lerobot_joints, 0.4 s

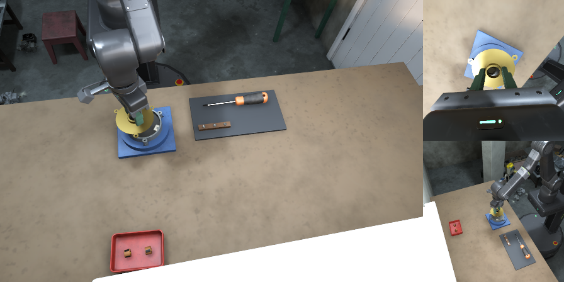R joints -11 37 90 0 54 72, 542 29 99, 0 -1 -100, -87 -49 0, 37. Torso joints 420. Base. Camera 986 120 750, -46 13 -88, 18 98 6
{"j1.pos": -11.3, "j2.pos": 36.6, "j3.pos": 89.6, "j4.pos": -0.4, "j5.pos": 53.9, "j6.pos": 71.8, "grip.pos": 34, "t1.pos": 419.9, "forward.pos": 0.0, "left.pos": 0.0, "turn_left.pos": 0.0}

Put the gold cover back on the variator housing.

{"j1.pos": -13.2, "j2.pos": 37.9, "j3.pos": 90.1, "j4.pos": 0.0, "j5.pos": 52.0, "j6.pos": 73.6, "grip.pos": 29, "t1.pos": 420.0, "forward.pos": -0.1, "left.pos": -0.1, "turn_left.pos": 0.0}
